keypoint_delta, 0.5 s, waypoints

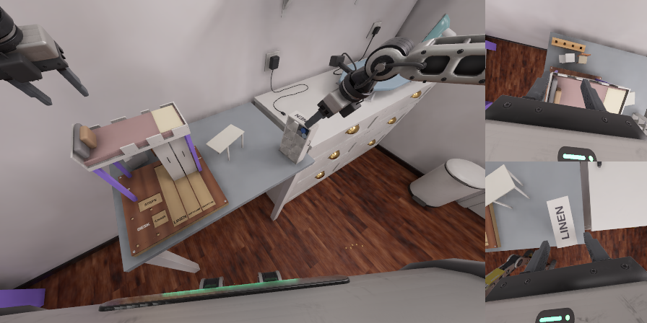R 231 322 408, -24 92 31, 79 0 61, 66. L -400 198 338, -18 94 29, 86 0 52, 60. Base. Head -5 53. Camera 538, 0 80 60, 100 0 0

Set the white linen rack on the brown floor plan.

R492545508499499499499500499 L500500500501500500501500500 B500500500 E501500
